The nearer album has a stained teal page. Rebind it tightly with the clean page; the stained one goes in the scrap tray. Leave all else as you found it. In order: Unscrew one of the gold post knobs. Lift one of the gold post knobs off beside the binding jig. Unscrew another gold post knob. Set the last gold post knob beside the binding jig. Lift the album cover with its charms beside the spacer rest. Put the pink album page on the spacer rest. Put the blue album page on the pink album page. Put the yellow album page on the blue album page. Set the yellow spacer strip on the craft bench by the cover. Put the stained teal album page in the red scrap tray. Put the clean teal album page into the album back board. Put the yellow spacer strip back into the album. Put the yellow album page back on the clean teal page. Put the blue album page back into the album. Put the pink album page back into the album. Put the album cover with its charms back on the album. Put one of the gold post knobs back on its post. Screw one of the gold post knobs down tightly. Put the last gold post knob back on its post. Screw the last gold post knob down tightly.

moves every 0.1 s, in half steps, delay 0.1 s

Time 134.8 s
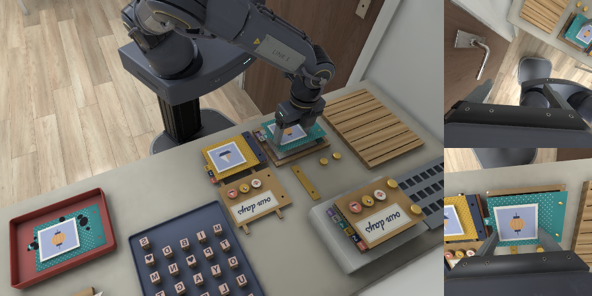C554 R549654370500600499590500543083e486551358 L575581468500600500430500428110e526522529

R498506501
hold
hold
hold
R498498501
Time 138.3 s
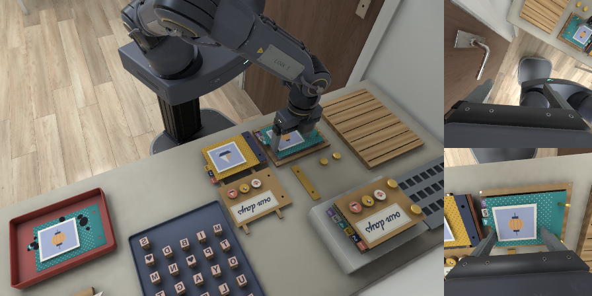C554 R550661370501600499590500543097e489554357 L576581468500600500430500428110e526522529

R496500500
R496498500
R496494500
R497488499
R500476500500502500500
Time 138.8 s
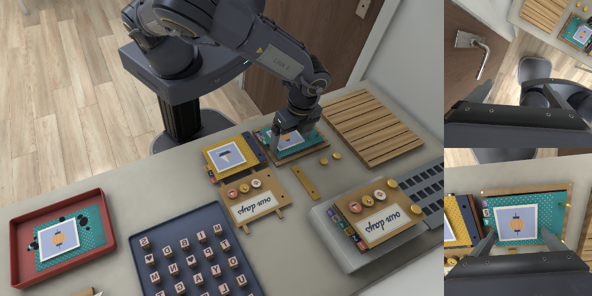C554 R549660370501600499590500543098e488554357 L575581468500600500430500428110e526522529

R499462498500508500500
R501456493500526500500
R503462485500552500500
R505474477500576500500
R507484471500596500500
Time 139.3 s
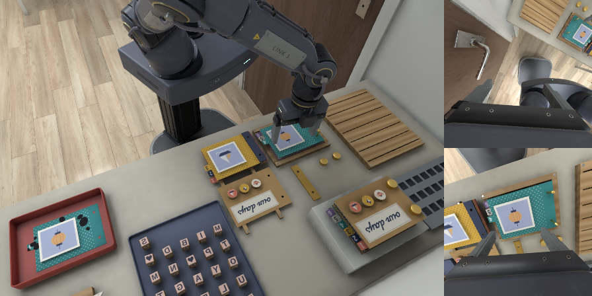C554 R550652367500600499598500519098e485549359 L575581468500600500430500428110e526522529

R508492468502606499500e508494510
R508498468501608497500e509496509
R506500469499606498500e512496509
R508498468500608500500e514494513
R508498468502604499500
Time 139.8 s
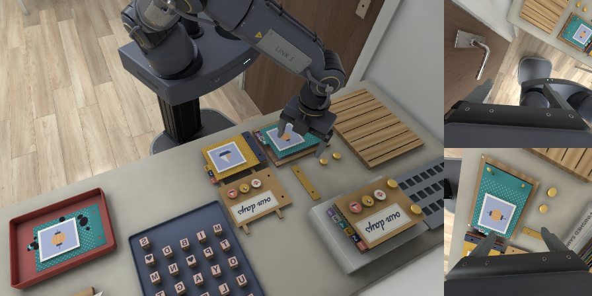C554 R552651359500600499568499426098e488546363 L575581468500600500430500428110e526522529

R507498467500608500500
R507500467500608500500
R508500468500608500500
R508498468499606498500
R508498468499604498500
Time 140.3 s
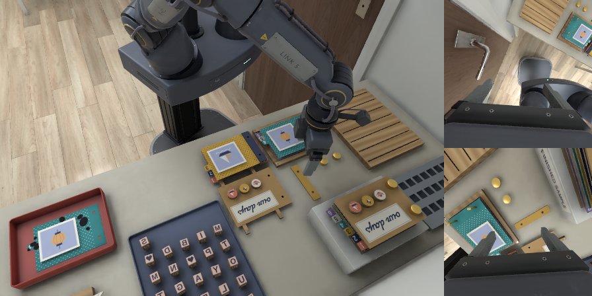C554 R554651351500600500488500401098e492546366 L575581468500600500430500428110e526522529

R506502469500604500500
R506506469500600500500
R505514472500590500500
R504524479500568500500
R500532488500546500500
